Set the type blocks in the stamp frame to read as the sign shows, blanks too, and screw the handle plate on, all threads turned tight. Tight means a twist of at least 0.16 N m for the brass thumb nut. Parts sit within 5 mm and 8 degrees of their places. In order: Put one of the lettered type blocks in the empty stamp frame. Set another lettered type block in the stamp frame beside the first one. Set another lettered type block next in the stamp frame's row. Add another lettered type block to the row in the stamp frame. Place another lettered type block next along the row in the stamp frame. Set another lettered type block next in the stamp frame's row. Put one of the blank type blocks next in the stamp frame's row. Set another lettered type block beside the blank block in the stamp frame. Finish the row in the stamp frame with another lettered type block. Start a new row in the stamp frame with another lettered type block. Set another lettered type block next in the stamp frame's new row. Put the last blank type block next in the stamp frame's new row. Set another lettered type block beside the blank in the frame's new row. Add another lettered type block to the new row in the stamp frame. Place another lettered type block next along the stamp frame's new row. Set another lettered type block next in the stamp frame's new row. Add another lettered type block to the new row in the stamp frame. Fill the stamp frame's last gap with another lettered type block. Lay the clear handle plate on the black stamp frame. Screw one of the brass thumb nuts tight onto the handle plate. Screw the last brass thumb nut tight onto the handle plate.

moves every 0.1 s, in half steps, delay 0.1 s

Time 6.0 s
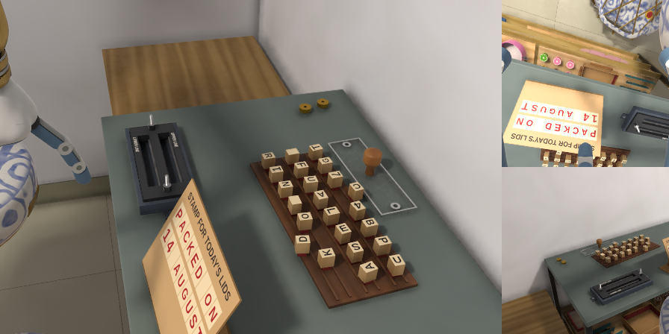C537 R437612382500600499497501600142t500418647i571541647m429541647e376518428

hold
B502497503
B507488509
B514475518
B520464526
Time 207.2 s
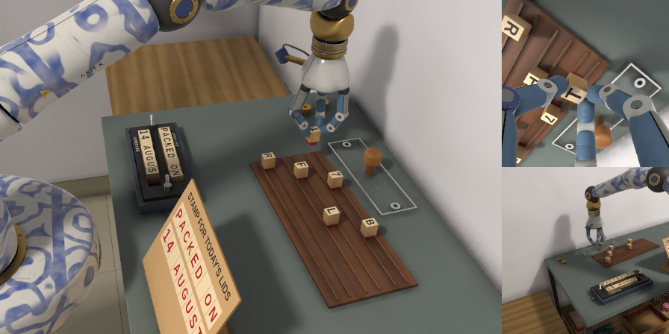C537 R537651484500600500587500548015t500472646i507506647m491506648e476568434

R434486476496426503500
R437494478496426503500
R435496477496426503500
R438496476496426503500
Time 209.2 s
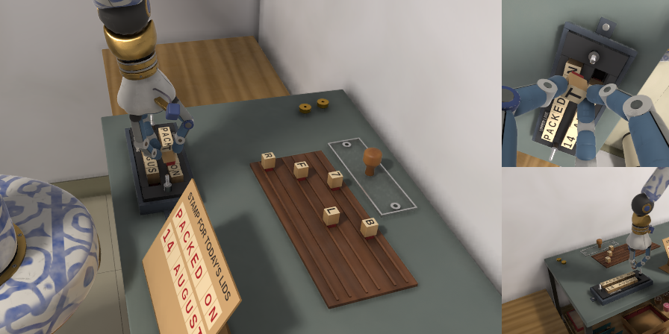C537 R466650459514599503402515484015t500472646i507506647m491506648e444526407

R487536496
R498520499
hold
hold
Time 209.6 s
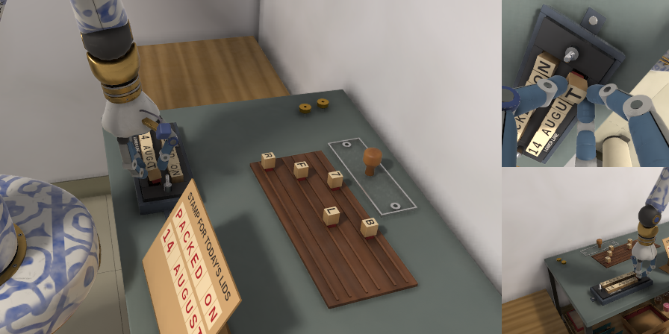C537 R461657458514599504405514474015t500472646i507506647m491506648e446527411

R502500501
R502502501499500502500
R502504501500496509500
R502508501499494515500
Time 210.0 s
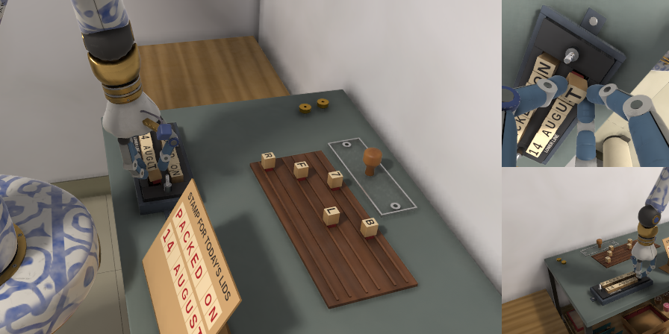C537 R461658458514599504404514474015t500472646i507506647m491506648e446528411

R502510501500494513500
R501508503501498507500
R499506502
R500504500
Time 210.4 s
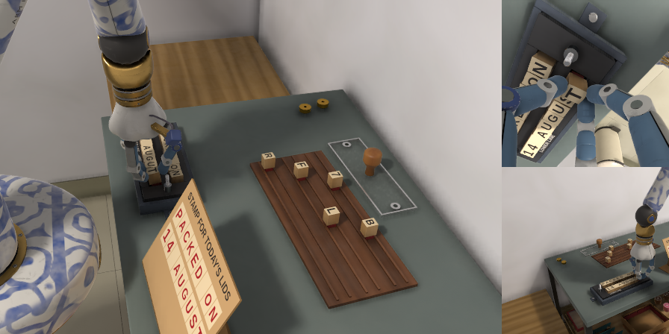C537 R461660458505600504405506471015t500472646i507506647m491506648e453531409

R498504499
hold
R500504500499498502500
R502504501497500505500
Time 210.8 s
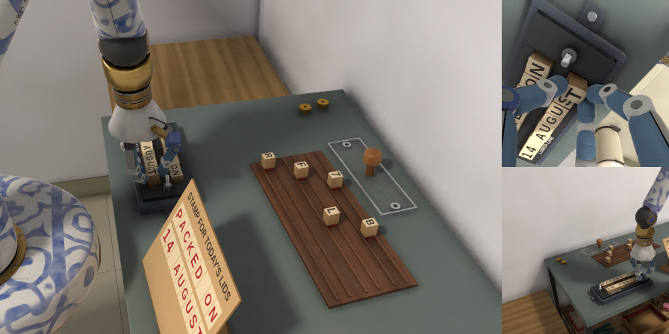C537 R461661458504600504405506471015t500472646i507506647m491506648e453531409

R502504501497500510500
R504506502496500513500
R504506502497500514500
R504506502498500513500
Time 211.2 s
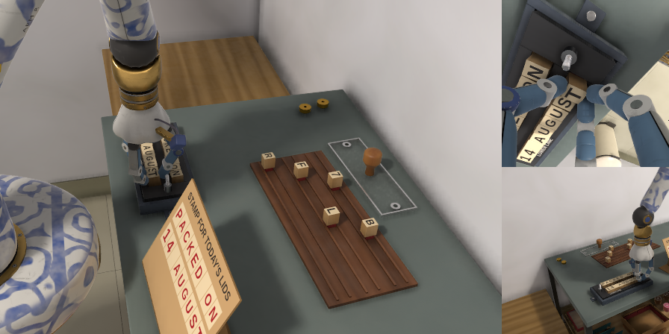C537 R462662458498600502404498470015t500472646i507506647m491506648e459534408

R502504501497500510500
hold
hold
hold
